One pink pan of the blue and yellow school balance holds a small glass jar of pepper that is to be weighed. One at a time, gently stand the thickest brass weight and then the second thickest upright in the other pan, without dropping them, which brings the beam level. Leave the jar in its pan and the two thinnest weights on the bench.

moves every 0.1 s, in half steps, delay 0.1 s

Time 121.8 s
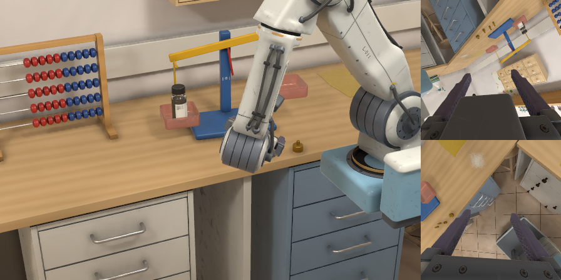C528 R649643644492593536584526452080e668556554 L524656552516534593411464528080e541568510

hold
L504504508496506502500
L507510519490518505497
L516520537481534510500
L521530552471550515500
L524536562466560521500
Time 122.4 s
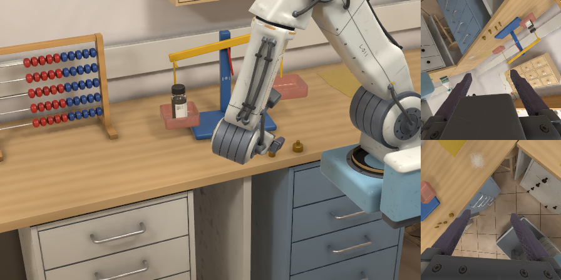C528 R649643644492593536584526452080e668556554 L525658556525541588417463541077e541567513

L524540565465566526496
L522540563466566531500
L522540563469566534500
L521540565472566536500
L518540565475566539496
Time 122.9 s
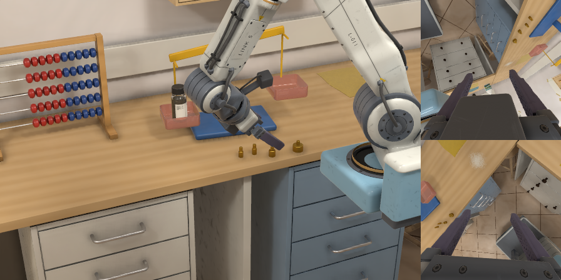C528 R649643644492593536584526452080e668556554 L530666570549567556454465582073e542564531

L517542567478566542500
L517542570479566543500
L516544574482566545500
L515544578487564546495
L515546584493564549500
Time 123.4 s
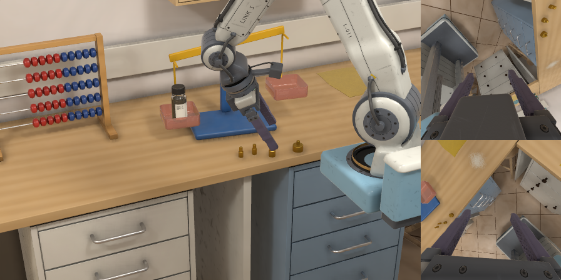C528 R649643644492593536584526452080e668556554 L534676584544588520508475596064e547563548

L516548590497564550500
L521550596503564549500
L523552603505564549494
L525556610512562547500
L528560618517562545497
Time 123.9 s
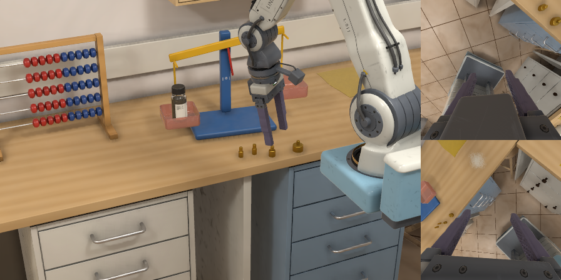C528 R649643644492593536584526452080e668556554 L537686603515599504557488581058e554565563

L534562623523558541500
L539564627528556535497
L544564627532550527500
L546566625532548522497
L550568624533544517500
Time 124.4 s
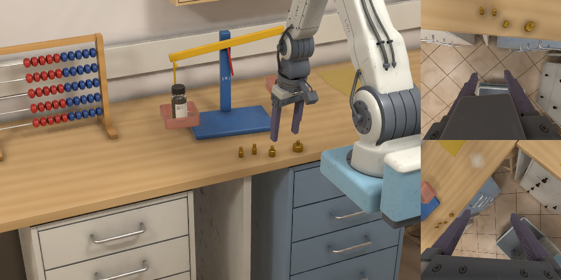C528 R649643644492593536584526452080e668556554 L545700629493598520587496550049e561573580

L552568621531542516500
L554568616531538516500
L554566609530534515500
L546558591525526511500
L532544567519518508497
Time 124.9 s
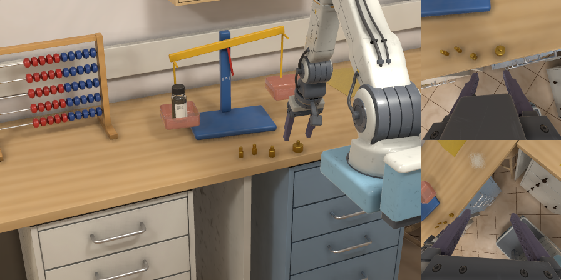C528 R649643644492593536584526452080e668556554 L556714654491590542597499522049e566587596

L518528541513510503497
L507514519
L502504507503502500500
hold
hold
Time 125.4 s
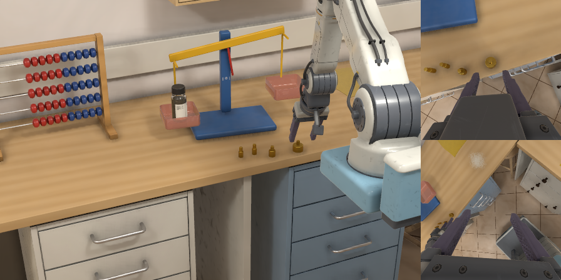C528 R649643644492593536584526452080e668556554 L559718661492587549599500516046e568595602

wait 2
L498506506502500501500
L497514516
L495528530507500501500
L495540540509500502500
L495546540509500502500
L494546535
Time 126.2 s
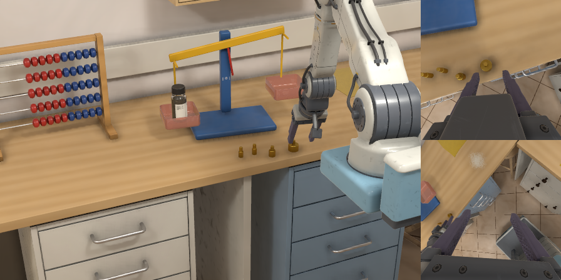C528 R649643644492593536584526452080e668556554 L559722665492585552599500516046e568599605

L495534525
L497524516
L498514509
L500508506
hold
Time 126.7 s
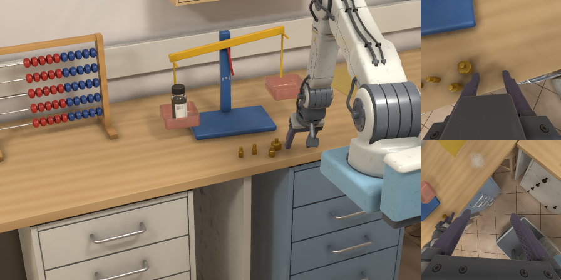C528 R649643644492593536584526452080e668556554 L558729670491584554599501516046e568607608

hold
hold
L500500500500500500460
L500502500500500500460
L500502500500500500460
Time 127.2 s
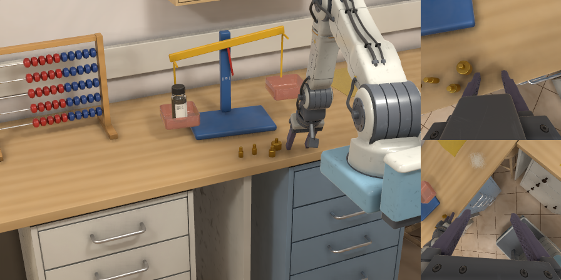C528 R649643644492593536584526452080e668556554 L558729670491584554599501516025e568608609

hold
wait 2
L496492499
L491482498500500500520
L482462493500496500500
L472448490500494500535
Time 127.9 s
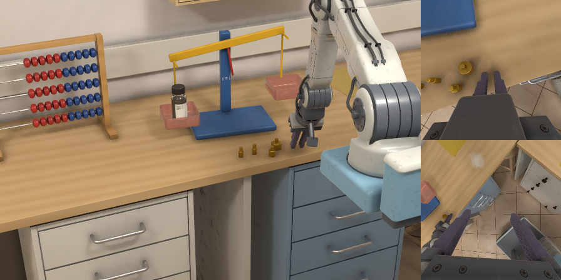C528 R649643644492593536584526452080e668556554 L557728670491584554599501516020e567607608

L455442485500490500500
L439454485500488500500
L439492498500488500500
L449530517500490500500
L465550528
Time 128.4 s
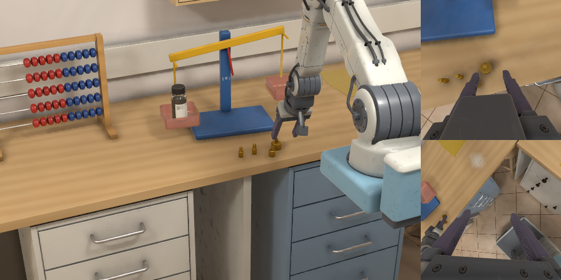C528 R649643644492593536584526452080e668556554 L547720668487584553597500523047e563600604

L480550530
L489536522
L496524515
L498514509
hold
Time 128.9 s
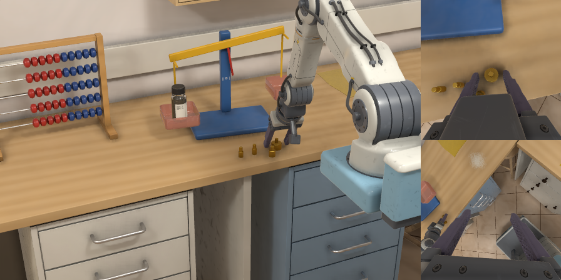C528 R649643644492593536584526452080e668556554 L543729673486584553597500525047e560609608

L500504503
hold
hold
L500500500500500500460
L500500500500500500460
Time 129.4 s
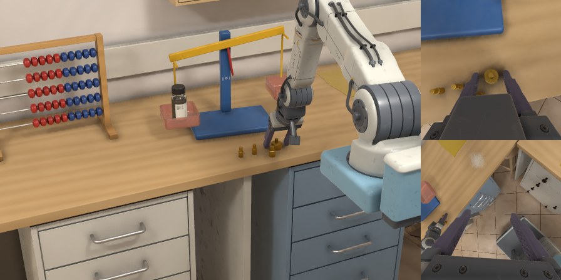C528 R649643644492593536584526452080e668556554 L543729674486584553597500525047e560610608

L499502502500500500460
L499502502500500500490
L500502500500500500490
L500502500500500500490
hold
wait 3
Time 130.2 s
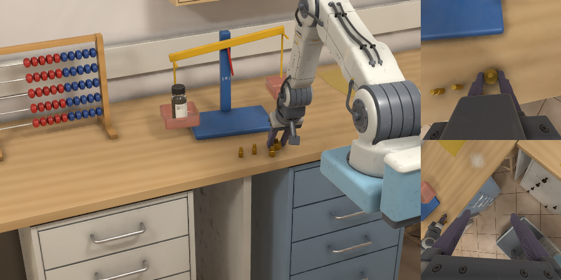C528 R649643644492593536584526452080e668556554 L543729674486584553597500525027e560610608

L500486500
L500468500
L500432506
L504402511500502500500
L509380526500504500500
L516372540500506500500
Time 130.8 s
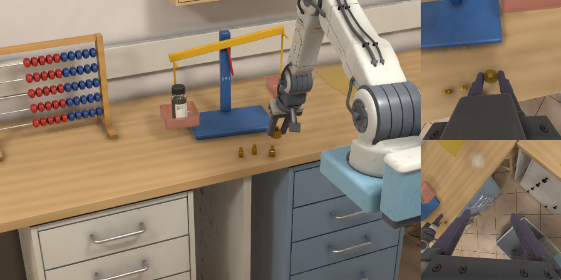C528 R649643644492593536584526452080e668556554 L544718675487584553597500524027e561604605

L524378562500506500500
L528390581500508500500
L534414602500508500500
L534436618
L533466625502506501500
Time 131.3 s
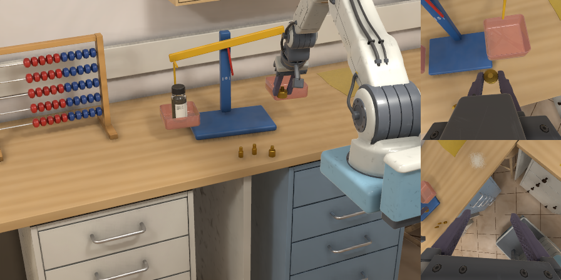C528 R649643644492593536584526452080e668556554 L549696691489584553598500519027e566594601

L526486621
L519502598
L513506571
L508504541
hold
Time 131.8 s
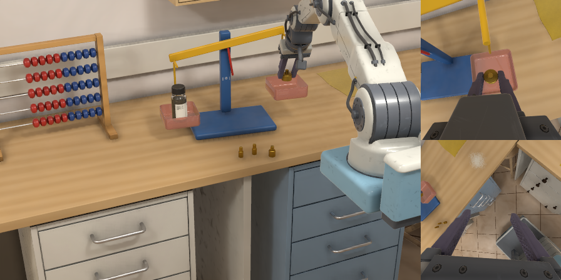C528 R649643644492593536584526452080e668556554 L553694711490584553599501517027e569610610

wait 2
L500498500
hold
L499500502
L498506506500498500500
L497518513498494499500
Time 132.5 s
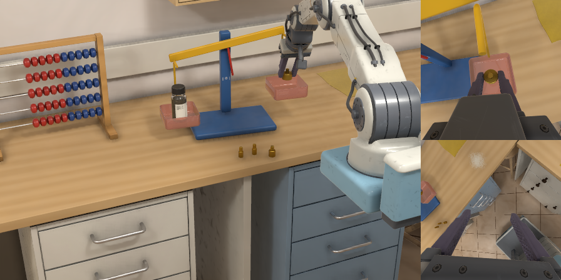C528 R649643644492593536584526452080e668556554 L553694713490584554599501517027e569613611

L496532523500490497500
L495542527500490497500
L495542525
L497534519
L498526512502498501500
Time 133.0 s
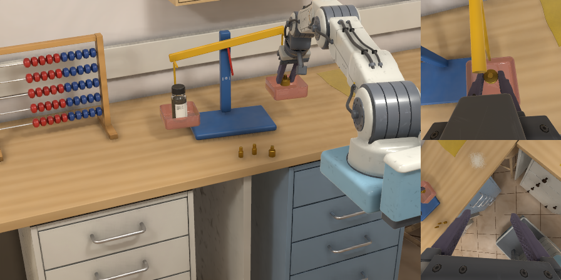C528 R649643644492593536584526452080e668556554 L553701717488584553597500522027e569625614

L499520507
L499514504
L499510502
hold
L500502500
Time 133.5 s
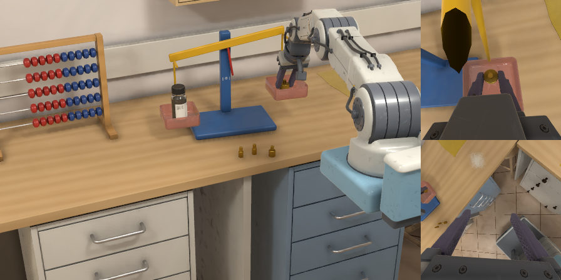C528 R649643644492593536584526452080e668556554 L552705719487584553597500523027e569632614

hold
hold
hold
L500500500500500500513
hold
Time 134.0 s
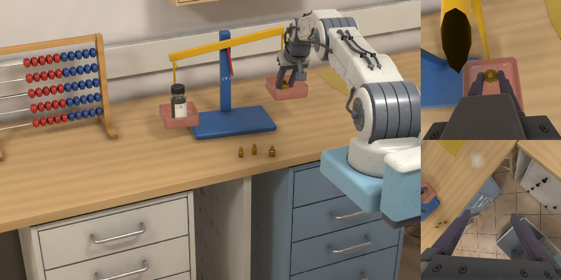C528 R649643644492593536584526452080e668556554 L552705719487584553597500523030e569632614

L500500500
hold
hold
L501490496
L503478487
L505458473
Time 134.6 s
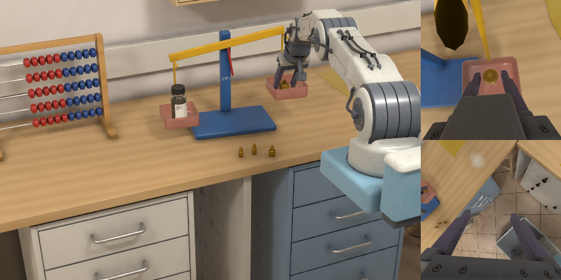C528 R649643644492593536584526452080e668556554 L552705718487584553597500523040e569629614

L508444454498500499500
L507438430
L504444406497500497500
L498470385495500496500
L488498372494500495497
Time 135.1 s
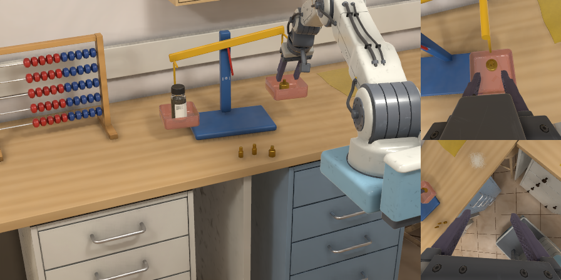C528 R649643644492593536584526452080e668556554 L554694708488584553597500523040e570608609

L481526368492498494500
L474542370491496495500
L470552372491494498500
L467556375492494501500
L467560378492494501500
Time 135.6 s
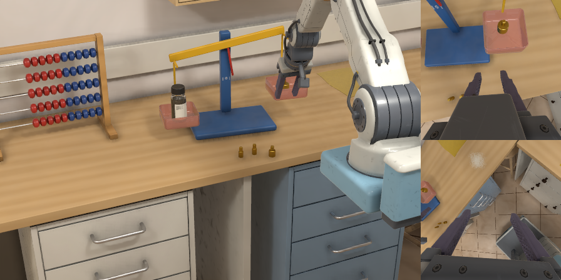C528 R649643644492593536584526452080e668556554 L550698682490586550597497525037e566591599

L468564383492494501500
L468576402492494501500
L471582426493496502500
L478576458
L486558483
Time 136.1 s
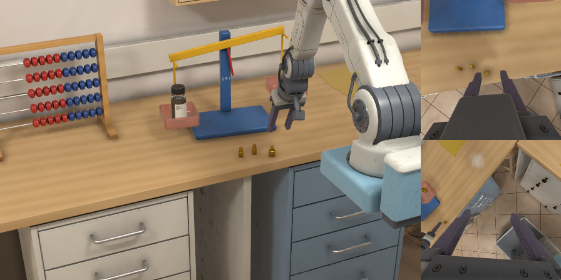C528 R649643644492593536584526452080e668556554 L543713660487589545596499529037e561591598

L493532499
hold
L499504502
hold
hold
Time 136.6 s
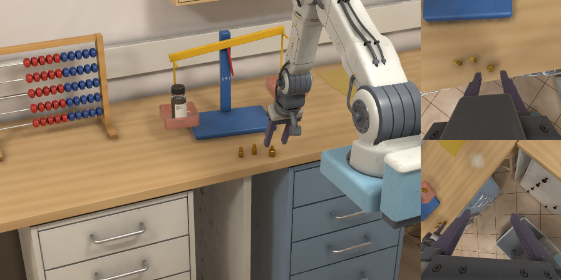C528 R649643644492593536584526452080e668556554 L541720658487589544596500529037e558596601

hold
L500506503
L499512507
L497524513498498499500
L494534519
L494538519
L494536519
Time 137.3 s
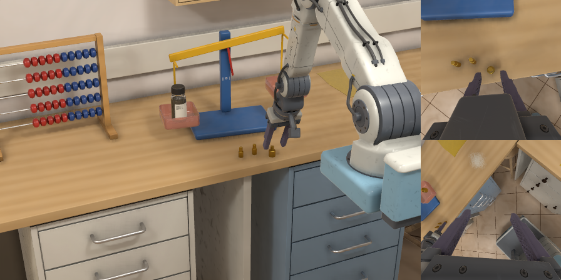C528 R649643644492593536584526452080e668556554 L541723660487589543596500530037e558600603

L497526513
L498518509
L498510506
L499508504
hold
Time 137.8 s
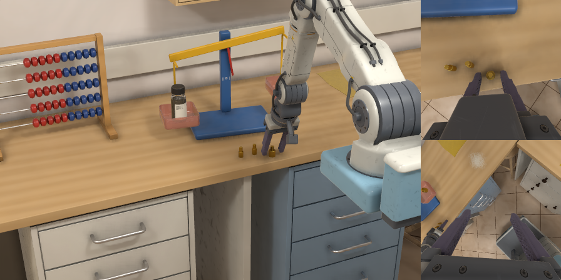C528 R649643644492593536584526452080e668556554 L540729663487589543595500530037e557605605

hold
hold
L500500500500500500463
hold
hold
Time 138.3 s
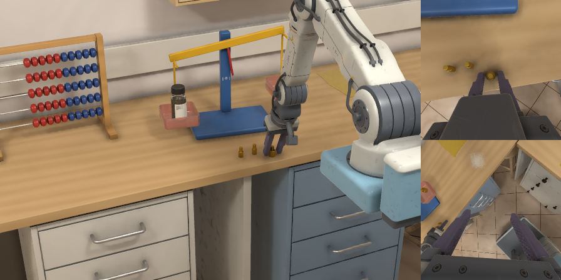C528 R649643644492593536584526452080e668556554 L540730663487589543595500530017e557606605

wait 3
L500486500
L500466503
L504432514500502500500
L512404526
L521390549500504500500
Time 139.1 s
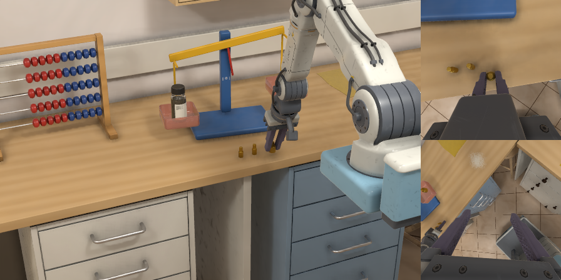C528 R649643644492593536584526452080e668556554 L540725664487589543596500530016e558602604

L530388570501504498500
L536398591498506499500
L540408605498506499500
L542420614
L541434621500504500500
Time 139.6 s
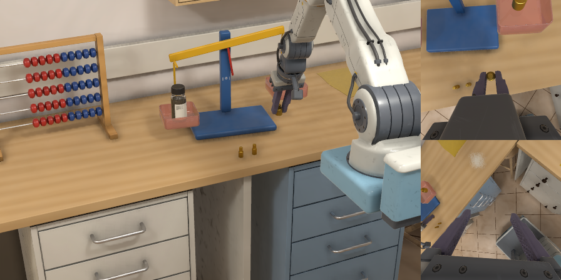C528 R649643644492593536584526452080e668556554 L546703678489590543597499526016e564594601

L539454625502504501500
L534472621502504501500
L527488599
L519496571
L510500540502500501500
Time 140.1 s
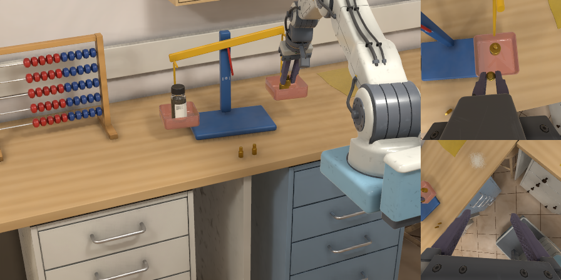C528 R649643644492593536584526452080e668556554 L553694703490590542597500524016e569608609

L504500520
hold
hold
hold
hold
L499506504
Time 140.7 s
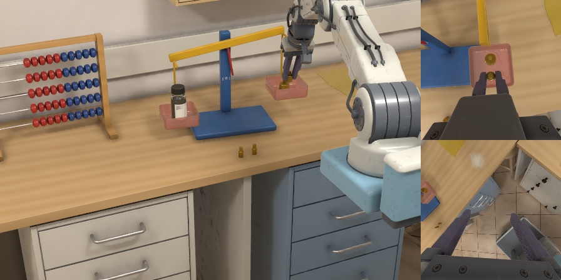C528 R649643644492593536584526452080e668556554 L555694708490590543597500524016e570614611

L499516507
L498532512
L498544512
L498546509
L498540506503500500500
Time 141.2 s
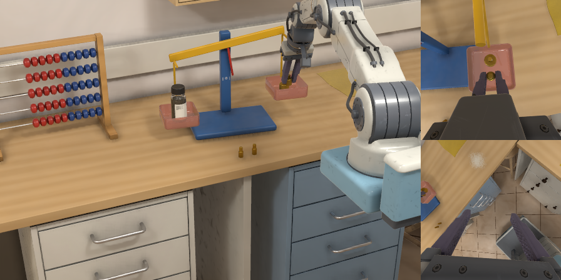C528 R649643644492593536584526452080e668556554 L554699709490590543597500524016e569619612

L500532503
L500526500
L500524500
L500522500
L500524500
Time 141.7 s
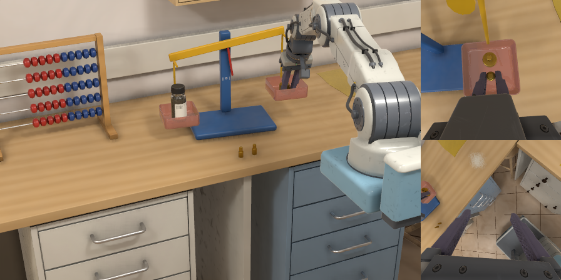C528 R649643644492593536584526452080e668556554 L554706710490589544597500524016e569624613

L500524500
L500522500
L499518502
hold
L500506500
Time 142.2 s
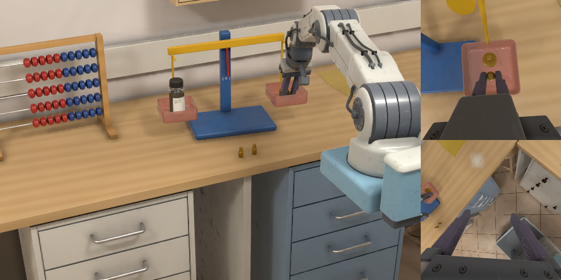C528 R649643644492593536584526452080e668556554 L554710710490589544597500524016e569628614

hold
hold
L500500500500500500513
hold
hold
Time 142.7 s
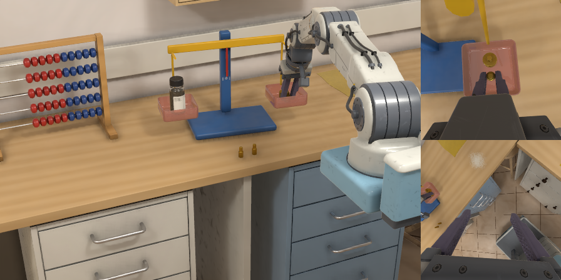C528 R649643644492593536584526452080e668556554 L554711710490589544597500524016e569628614

hold
L501496498
L501486496
L502468491
L505442478
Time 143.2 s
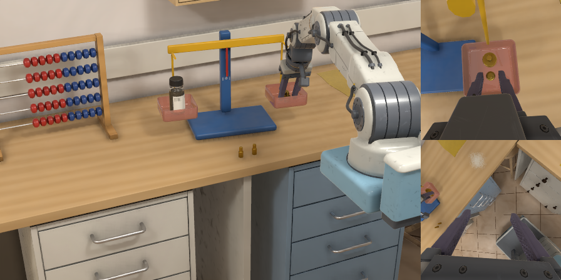C528 R649643644492593536584526452080e668556554 L554711710490589544597500524029e569627614

L508422460500500500516
L513412432
L516416406498500499533
L519426391
L521438389497500500509
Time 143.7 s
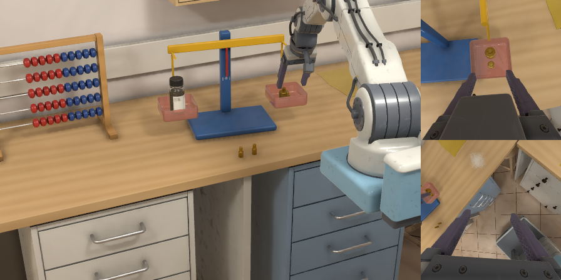C528 R649643644492593536584526452080e668556555 L556696701490589544597499524071e570605608

L517454409
L513470438
L507486467
hold
L501498496
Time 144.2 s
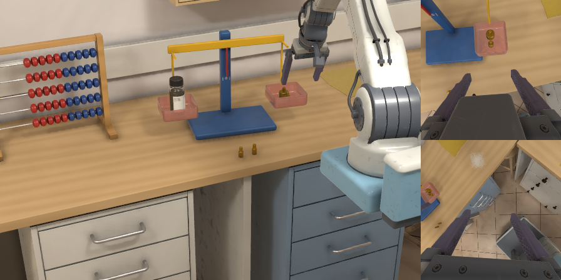C528 R649643644492593536584526452080e668556555 L559686684490589544597500524080e572586597

hold
hold
hold
hold
hold
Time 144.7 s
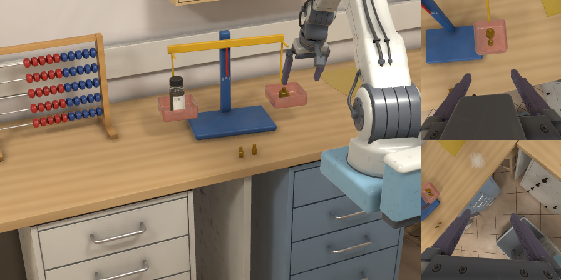C528 R649643644492593536584526452080e668556554 L559686683490590543597500524080e572586596

hold
hold
hold
hold
hold
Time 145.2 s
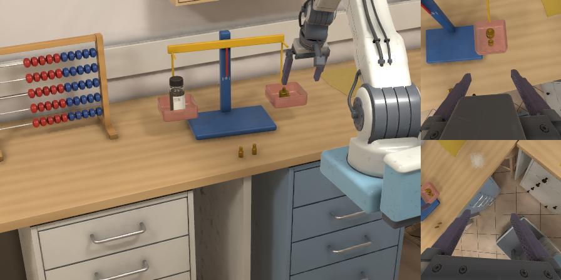C528 R649643644492593536584526452080e668556554 L559686683490590543597500524080e572586596

done
